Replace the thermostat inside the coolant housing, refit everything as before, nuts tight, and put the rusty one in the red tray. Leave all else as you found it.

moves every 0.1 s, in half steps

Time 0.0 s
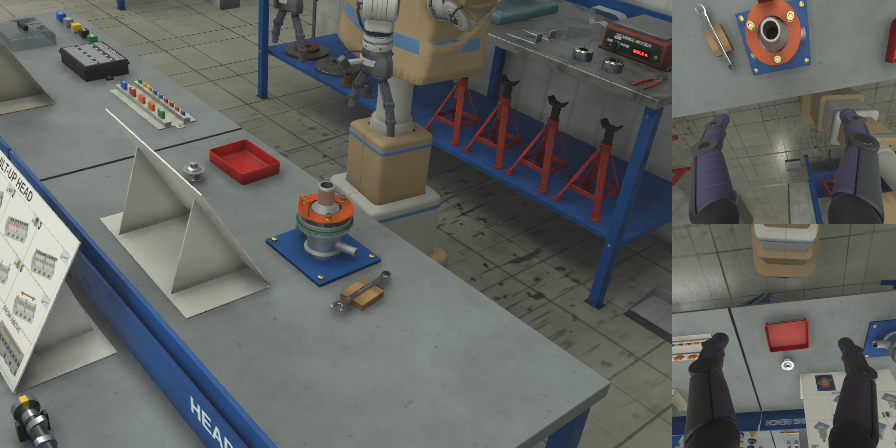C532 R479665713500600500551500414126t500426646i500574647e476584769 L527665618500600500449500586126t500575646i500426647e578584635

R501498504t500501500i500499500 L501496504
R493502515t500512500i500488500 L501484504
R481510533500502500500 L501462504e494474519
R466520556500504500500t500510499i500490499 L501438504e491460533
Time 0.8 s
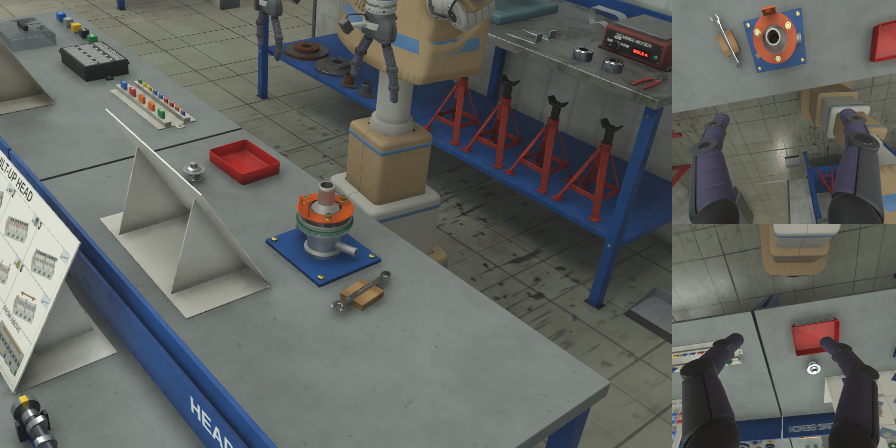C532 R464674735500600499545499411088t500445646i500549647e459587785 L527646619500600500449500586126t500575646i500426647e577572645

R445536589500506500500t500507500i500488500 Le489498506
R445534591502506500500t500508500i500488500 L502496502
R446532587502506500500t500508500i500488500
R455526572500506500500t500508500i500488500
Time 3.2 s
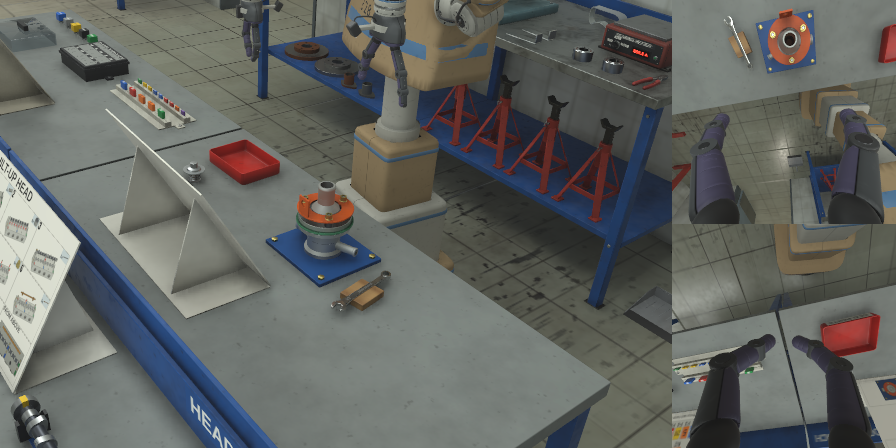C532 R453684747500600500540500408019t500482646i500517647e451594799 L531645607500600500449500586126t500575646i500426647e580572637

B507542500
B508548500
B509554500
B510558500
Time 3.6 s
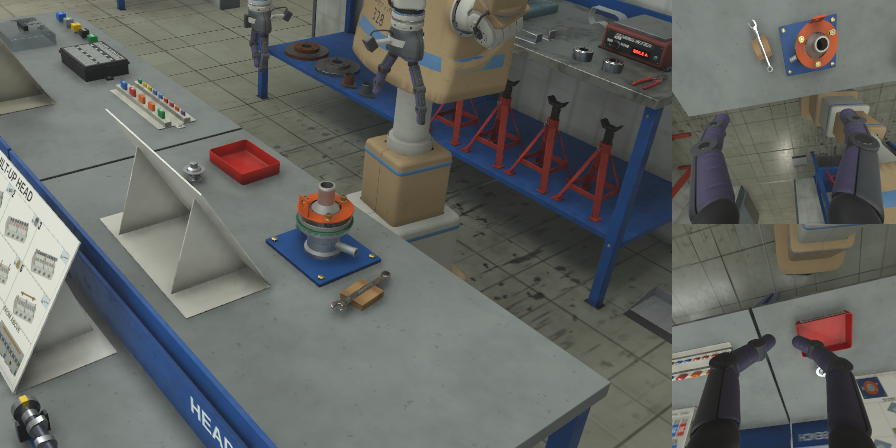C532 R460684728500600500540500408019t500482646i500517647e459594781 L539645588500600500449500586126t500575646i500426647e587572618

B510561500
B511567500
B511569500
B511571499
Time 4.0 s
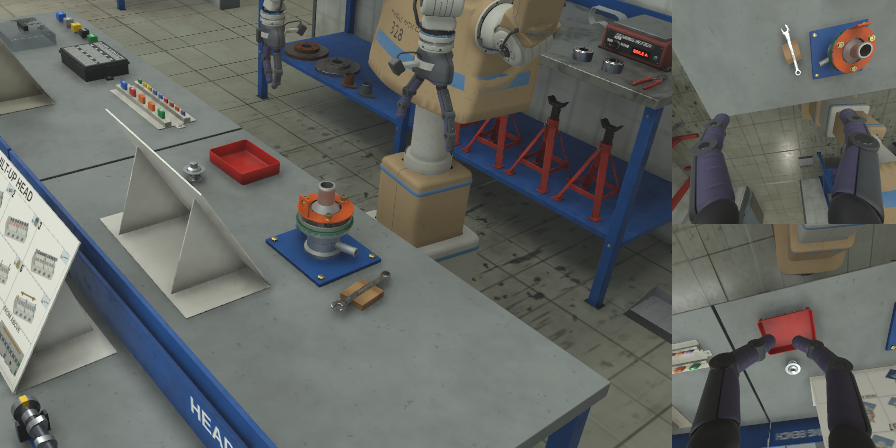C532 R471684701500600500540500408019t500482646i500517647e469594755 L549645561500600500449500586126t500575646i500426647e597572592

B511572500
B512575500
B513575500
B512573500
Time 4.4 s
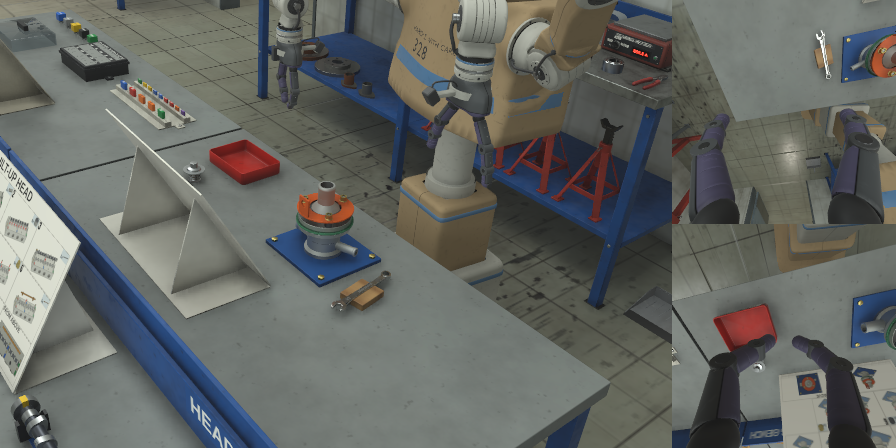C532 R482684671500600500540500408019t500482646i500517647e480594726 L560645531500600500449500586126t500575646i500426647e608572563

B512574500
B511571500
B511568500
B511565500
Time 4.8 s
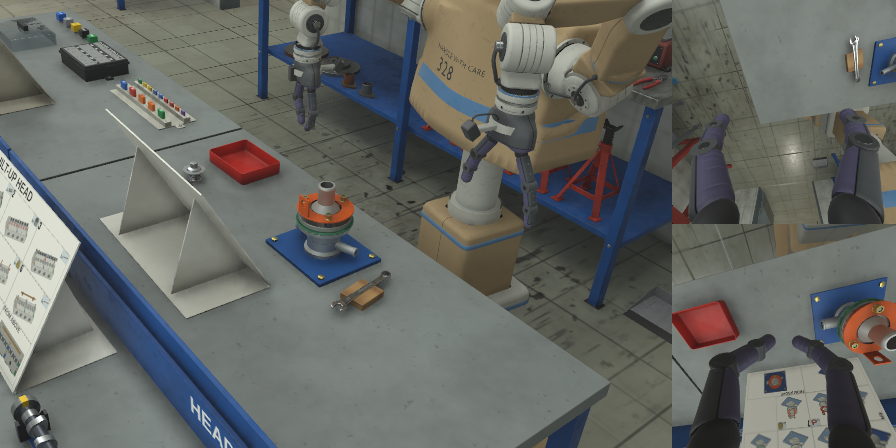C532 R493684643500600500540500408019t500482646i500517647e491594697 L571645503500600500449500586126t500575646i500426647e619572534

B510562499
B509559499
B509555500
B508549500
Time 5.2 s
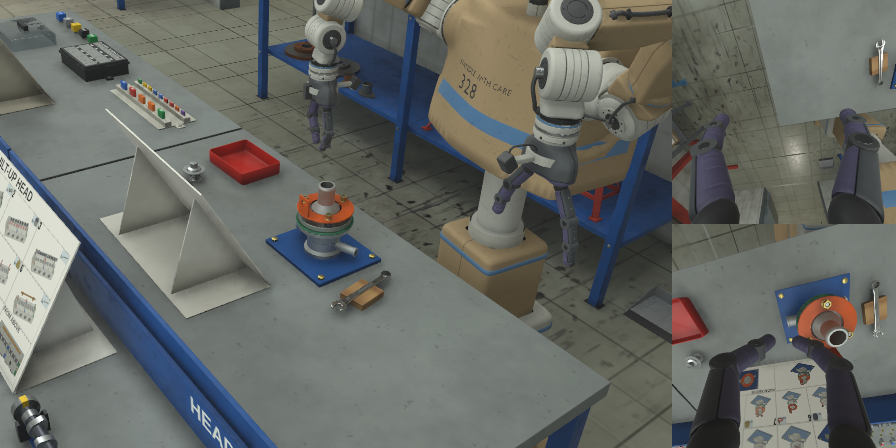C532 R502684620500600500540500408019t500482646i500517647e500594674 L580645480500600500450500586126t500575646i500426647e628572511

B507543500
B506538500
B505531500
B504524500
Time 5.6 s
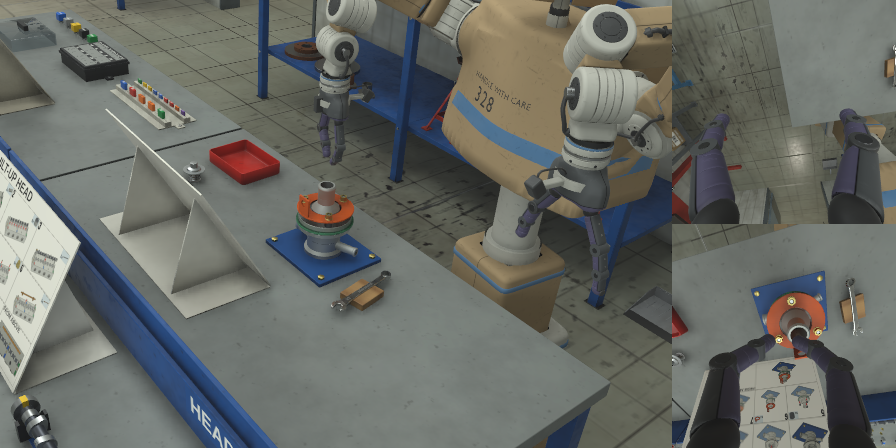C532 R507684606500600500540500408019t500482646i500517647e506594659 L585645466500600500450500586126t500575646i500426647e634572496

B503518500
B502511500
hold
hold
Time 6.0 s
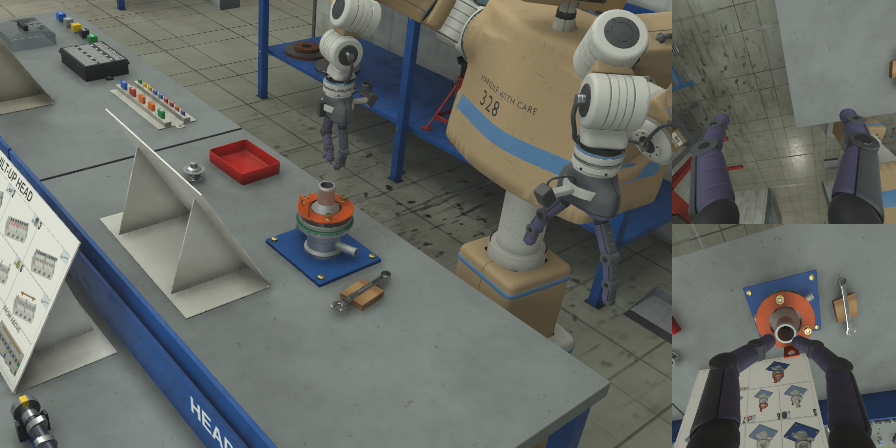C532 R509684603500600500540500408019t500482646i500517647e508594654 L587645462500600500450500586126t500575646i500426647e636572490

hold
hold
hold
R502482500
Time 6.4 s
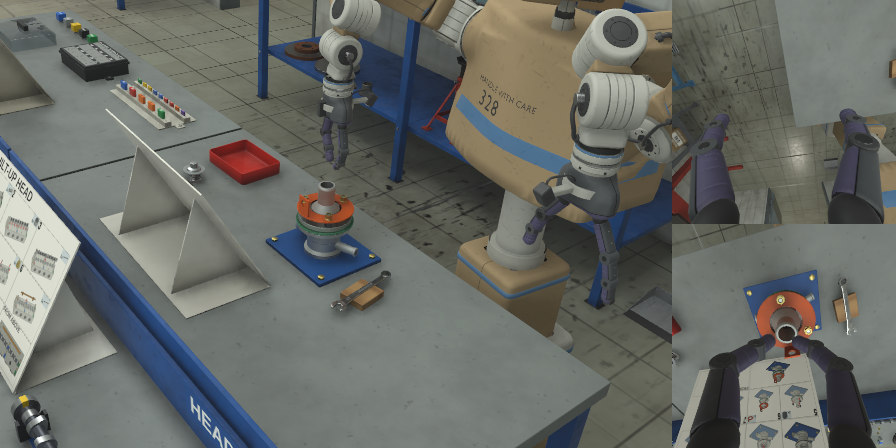C532 R509684603500600500540500408019t500482646i500517647e508594653 L586645463500600500450500586126t500575646i500426647e636572490

R503472505500498500500
R510492510500490500500
R517528516500484500500
R521556519500478500500
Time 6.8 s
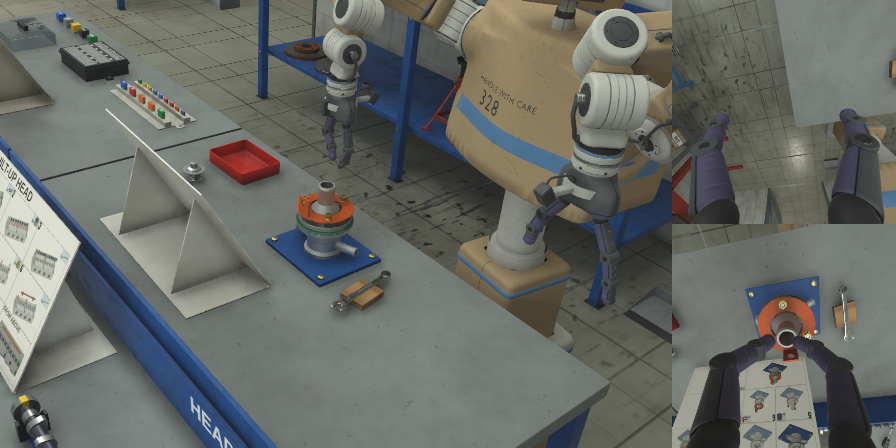C532 R511685605500600500547500412019t500482646i500517647e508594655 L587645463500600500450500586126t500575646i500426647e636572490

R524570521498474500500
R524572521498474500500
R521564519498480500500
R514550511500488500500e493526486
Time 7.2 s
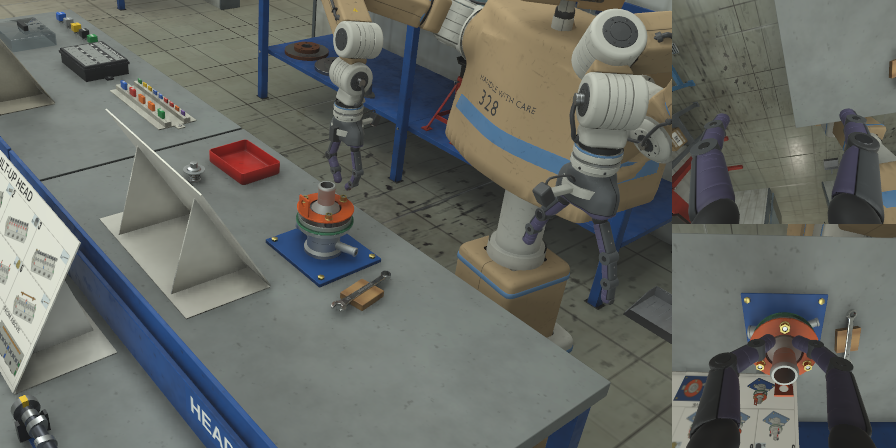C532 R515700608501600500561500421019t500482646i500517647e504603654 L586645463500600500450500586126t500575646i500426647e636572490

R507536506e494518489
R502518502
hold
hold
hold
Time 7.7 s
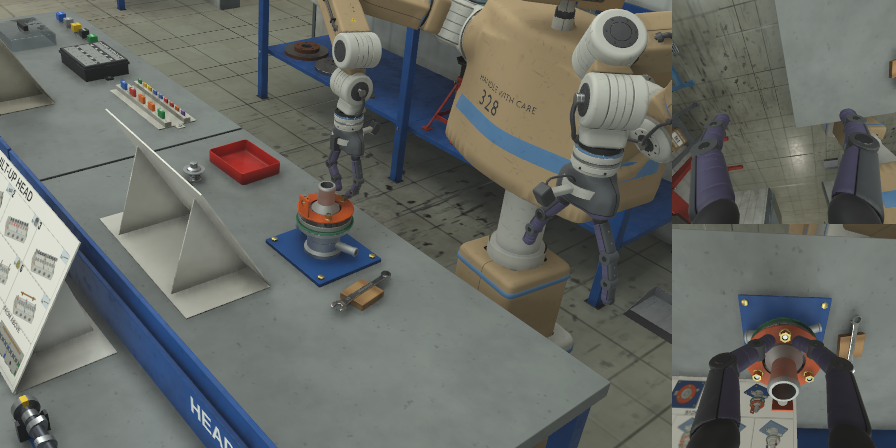C532 R515704608501600500562500421019t500482646i500517647e503606653 L586645463500600500450500586126t500575646i500426647e636572490

hold
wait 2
R502512500
R502524498
R502518500
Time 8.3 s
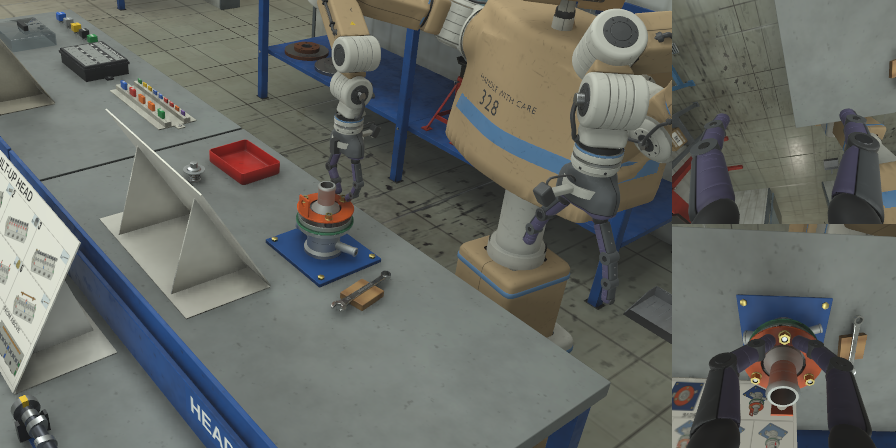C532 R515706608501600500562500421019t500482646i500517647e503608652 L586645463500600500450500586126t500575646i500426647e636572490

R502506502
hold
Ri500501500
Rt500505500i500495500
hold
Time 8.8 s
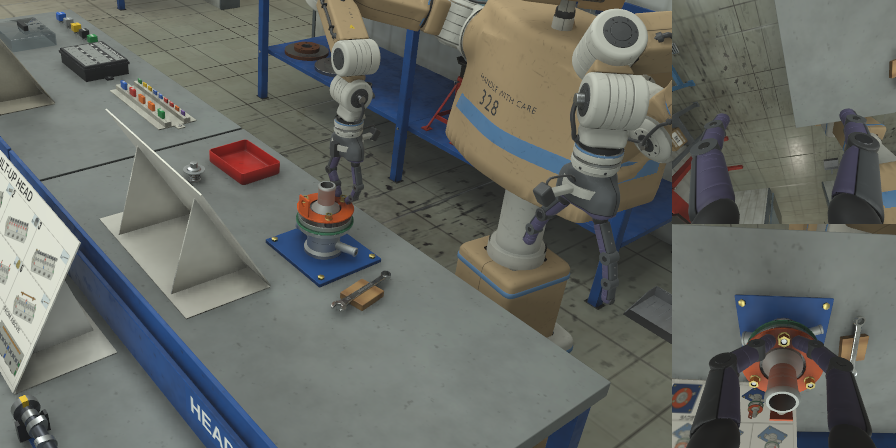C532 R515707608500600500562500421017t500483646i500517647e503608652 L586645463500600500450500586126t500575646i500426647e636572490

Rt500505500i500495500
hold
Rt500508497i500488495
Rt500516492i500477488
Rt500520490i500471484
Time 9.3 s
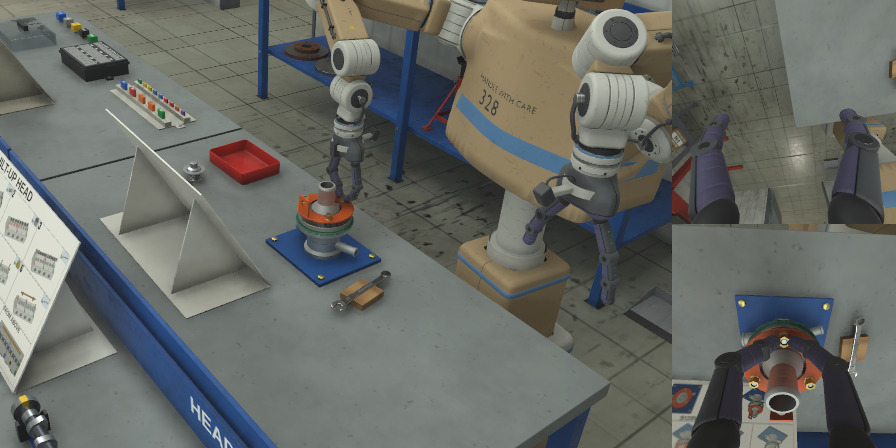C532 R515707608500600500562500421007t500488645i500512646e503608652 L586645463500600500450500586126t500575646i500426647e636572490

R502500502500496500500t500518491i500473485
R502500502500490500500t500519490i500471484
R502500502500486500500
R502500502498482500500t500520490i500470483
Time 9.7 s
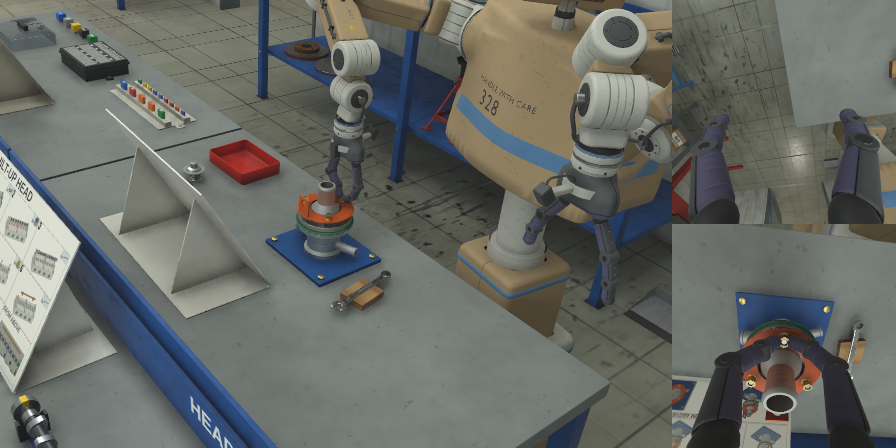C532 R515707608500600500568500426007t500488645i500512646e503608651 L586645463500600500450500586126t500575646i500426647e636572490

R502500502498468500500
R502500502500456500500
R502500502500450500500
R502500502500450500500
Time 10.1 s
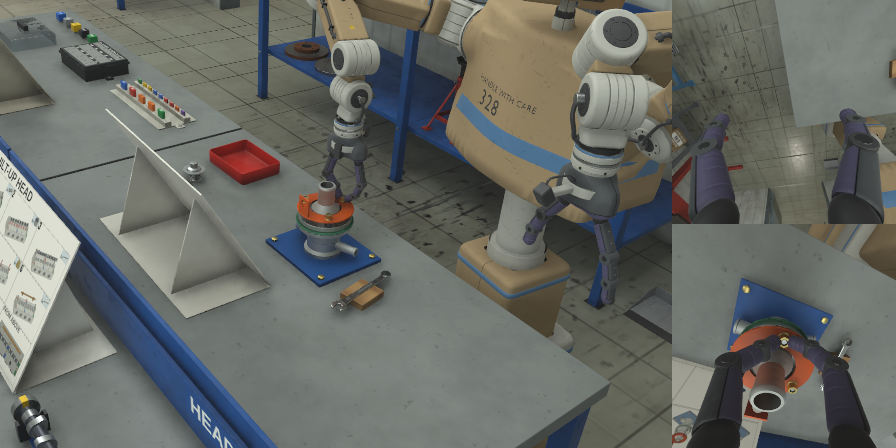C532 R515707608500600500587500450006t500489645i500512646e503608651 L586645463500600500450500586126t500575646i500426647e636572490

R502500502500448500500
R502500502500448500500e504492493
R502500502500448500500
R502500502500452500500
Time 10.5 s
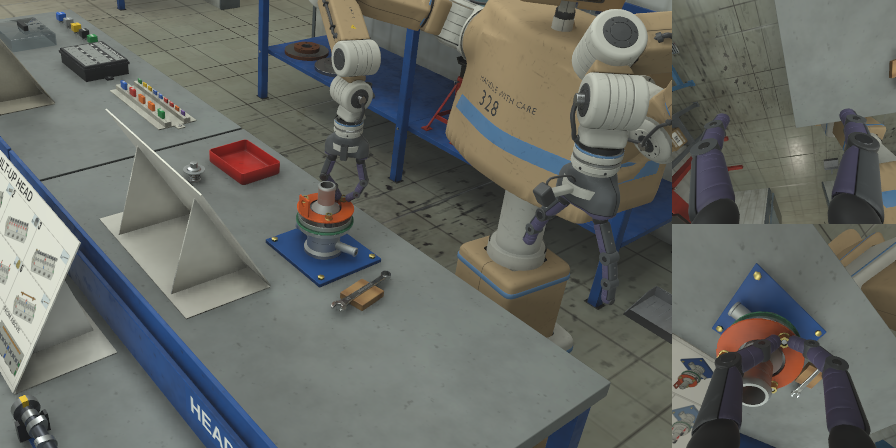C532 R515707608500600501599500484006t500489645i500512646e504606651 L586645463500600500450500586126t500575646i500426647e635572490

R502500502498470500500
R502500502498488500500
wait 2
R502498502t500510496i500484493
Rt500501500i500499500
Rt500498500i500502500
R502496502t500496500i500503500
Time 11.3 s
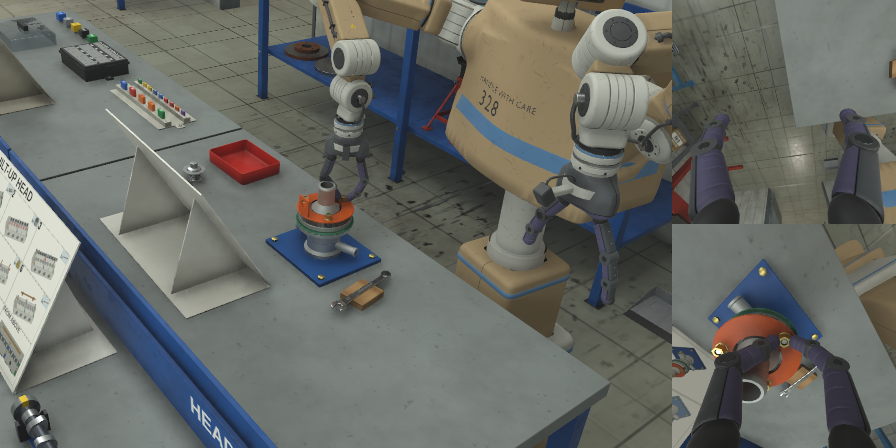C532 R515707608500600500600499493010t500487646i500513646e504606651 L586645463500600500450500586126t500575646i500426647e635572490

R502480502
R502458502i500502500
R498440502500498500500t500499500
R485432501498494500500t500499500i500502500
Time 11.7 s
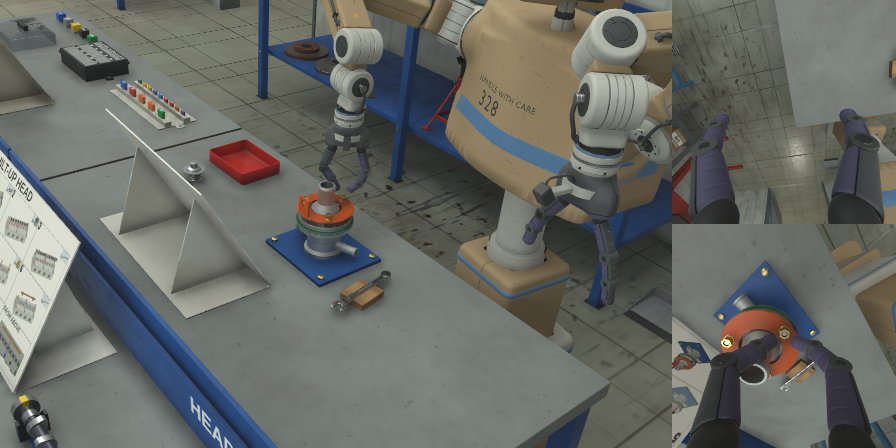C532 R515700608500600500600500494015t500484646i500516646e505601653 L586645463500600500450500586126t500575646i500426647e636572490

R467444500492488498500t500498500
R448464496486482499500e504486542
R430486494482476498500
R424500495482474498500
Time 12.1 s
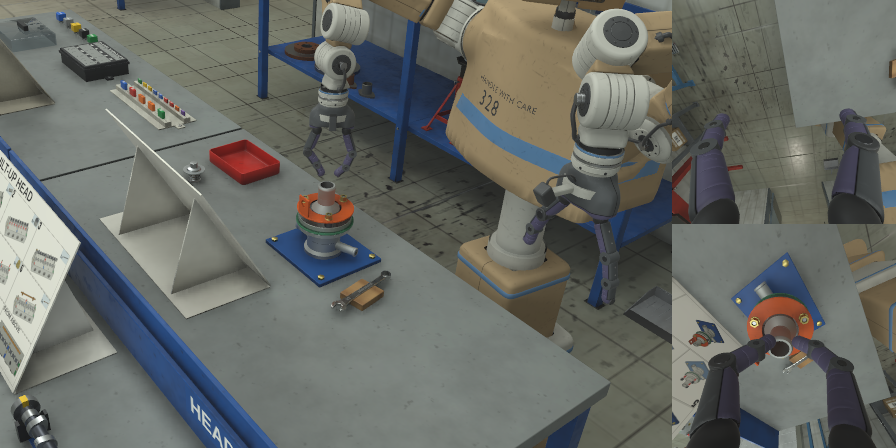C532 R505692606502600491600499507018t500482646i500517646e506598662 L586645463500600500450500586126t500575646i500426647e635572490

R437520497485480501500
R458538498487486502500
R480552500493492503500e483554503
R496556501e485552495
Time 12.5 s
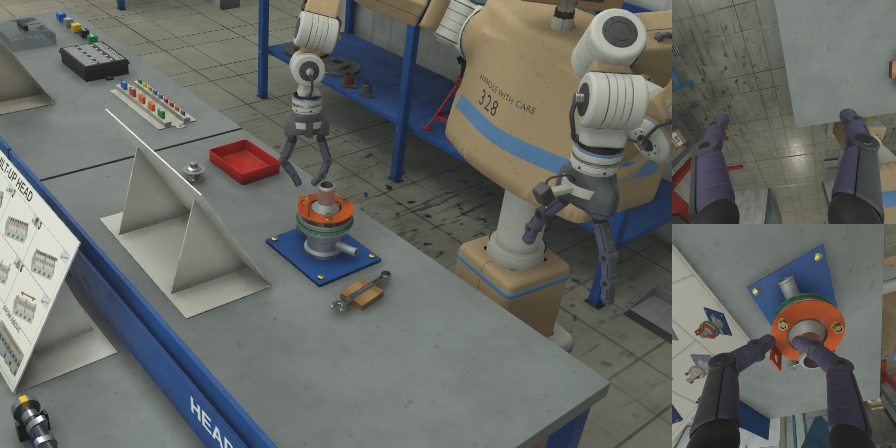C532 R495699605504599484598499518019t500482646i500517646e503606665 L586645463500600500450500586126t500575646i500426647e636572490

R502548502e490538490
R502532502e495518495
R502516502
R504504503
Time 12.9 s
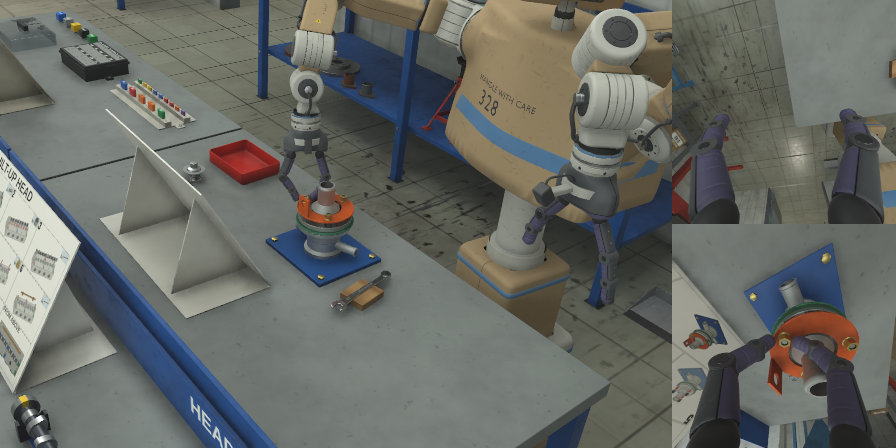C532 R495707605503599483598500518019t500482646i500517646e502611664 L586645463500600500450500586126t500575646i500426647e636572490

hold
Ri500501501
hold
Ri500502501
Rt500504501i500497501
hold
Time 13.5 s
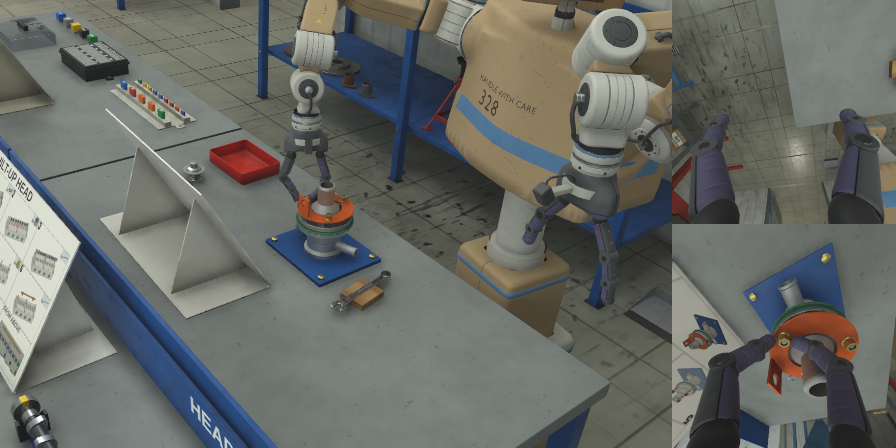C532 R495707605503599483598500518017t500483646i500516646e502611664 L586645463500600500450500586126t500575646i500426647e636572490

R502498500t500505500i500496500
Rt500505500i500495500
Rt500502500i500499500
Rt500509496i500488495
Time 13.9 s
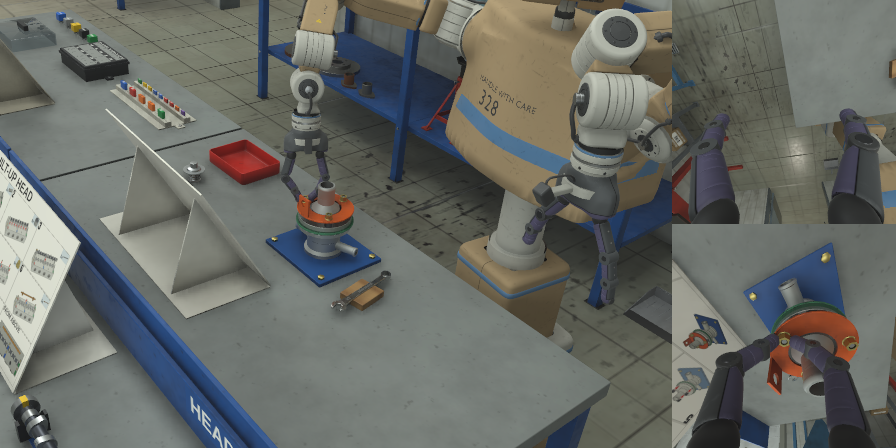C532 R495707605503599483598500518010t500487647i500514647e502611664 L586645463500600500450500586126t500575646i500426647e635572490

Rt500516491i500477488
Rt500519490i500473485
Ri500473485
R502500502498496500500t500520490i500471484
R502500502498490498500t500518491i500474486
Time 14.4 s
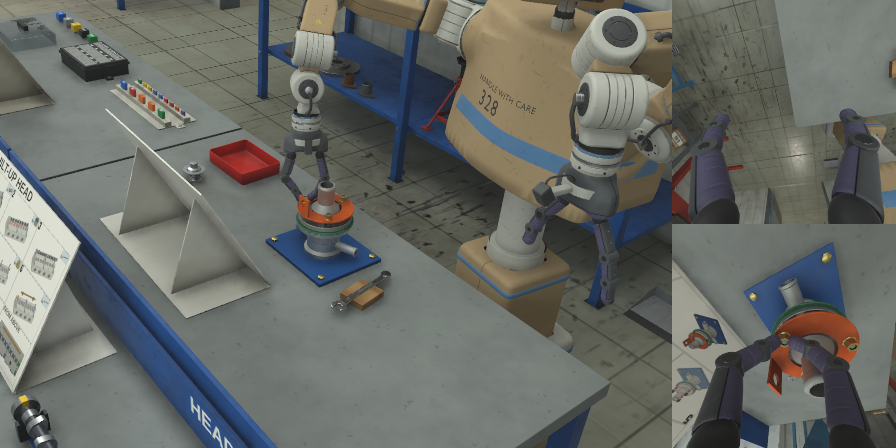C532 R495707605503598483598500519007t500489645i500512645e502611664 L586645463500600500450500586126t500575646i500426647e636572490

R502500500500486498500t500515493i500477489
R502500500500482500500t500517492i500474487
R502500500500474500500t500519490i500471484
R502500500500466500500t500520489i500470483
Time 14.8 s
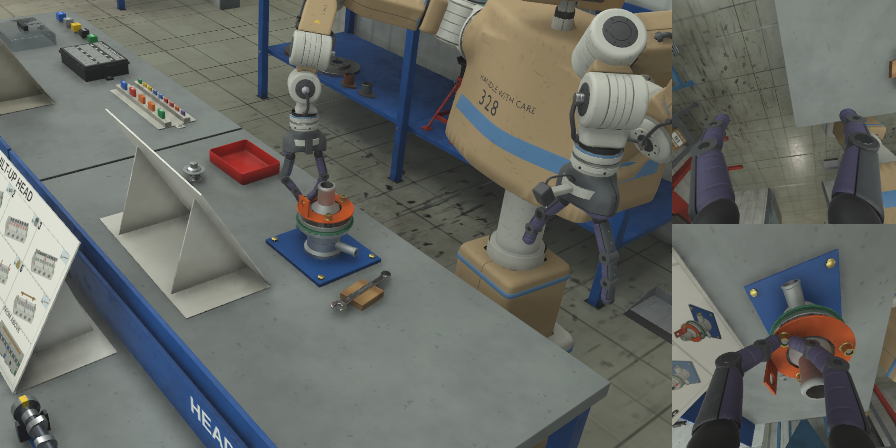C532 R495707605506598484595500532007t500489645i500512646e502611664 L586645463500600500450500586126t500575646i500426647e635572490

R502500500500460500500
R502500500500460500500t500519490e498508491
R502500502500462500500
R502500502500462498500
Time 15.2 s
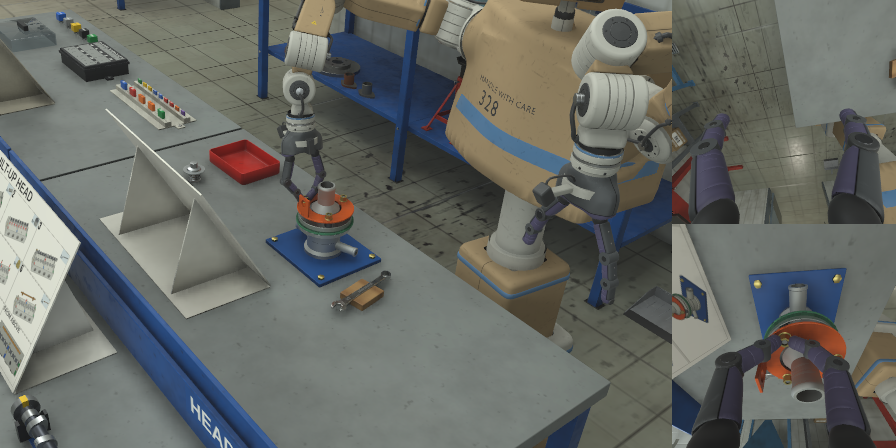C532 R495707605510598486582500557006t500489645i500512646e502611662 L586645463500600500450500586126t500575646i500426647e636572490

R502500502500462500500
R502500502500460500500
R504500503500460500500e499508477
R502500502500464500500
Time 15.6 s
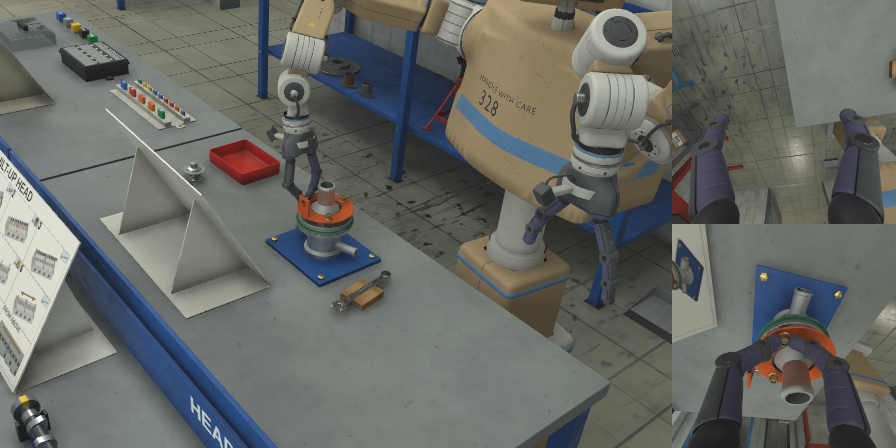C532 R495707605514598489564500577006t500489645i500512646e502611658 L586645463500600500450500586126t500575646i500426647e636572490

R504500503500476500500
R504500503
hold
hold
Rt500510496i500484493
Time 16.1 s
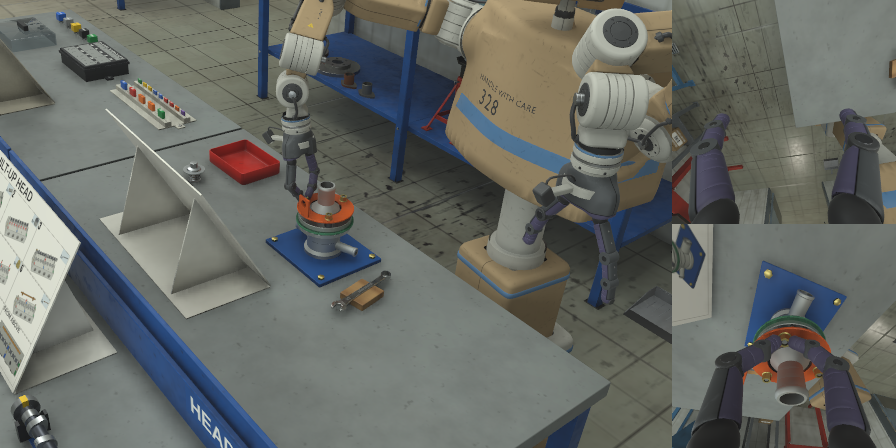C532 R495707605515598491555500583007t500489645i500513646e502611657 L586645463500600500450500586126t500575646i500426647e636572490

R504498503t500501500i500499500
Rt500498500i500502500
R502496502t500497500i500503500
R502476502
R504452501500502500500
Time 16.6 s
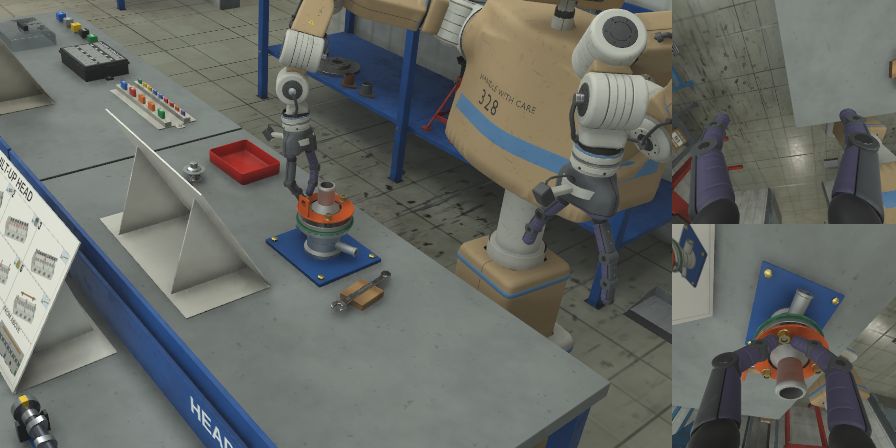C532 R495704605515598491555500583013t500485645i500515646e502610657 L586645463500600500450500586126t500575646i500426647e636572490

R507430495504510501500t500499500
R513426488510520502500t500498500i500501500
R524444472517536506500t500497500i500502500
R535474458524554511500
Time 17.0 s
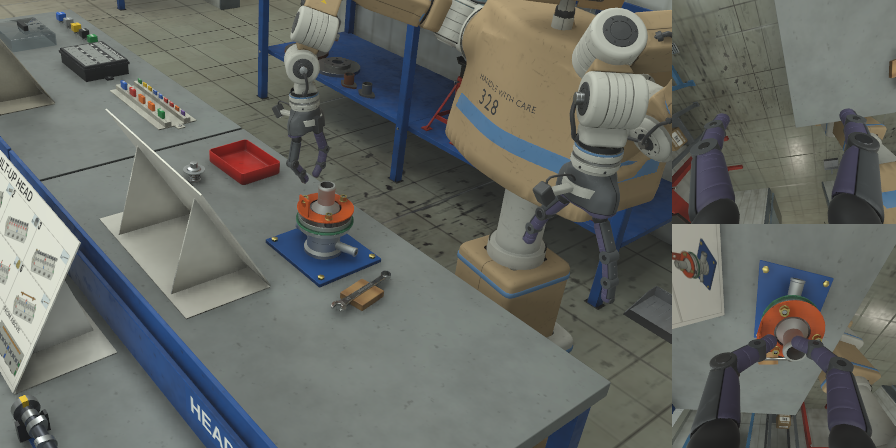C532 R498692601510599497571495570017t500483645i500517646e504602655 L586645463500600500450500586126t500575646i500426647e636572490

R546492446529568516500t500498501i500501501
R546498444529574518500e537490379
R543510451525566519500e544494386
R534524464519552518500e540508406
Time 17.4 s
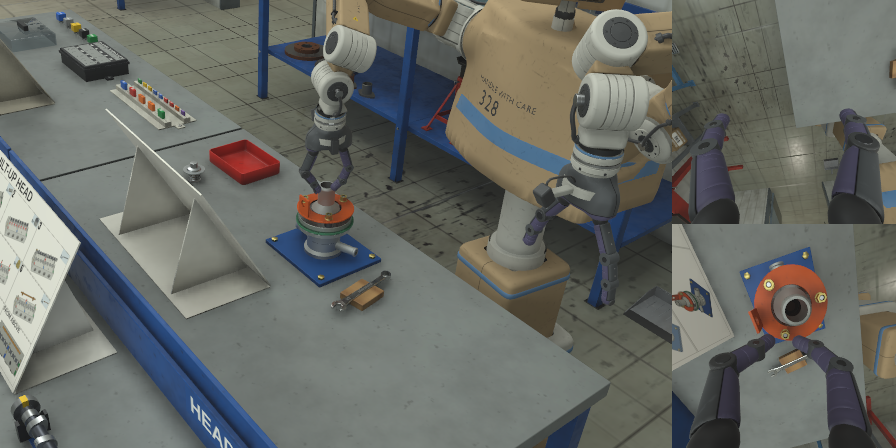C532 R506693590500599514596496528019t500481646i500518647e511601632 L587645462500600500450500586126t500575646i500426647e636572490

R520550482510530512500e521530437
R507566495503514505500e505542464
R502560502
R502540502
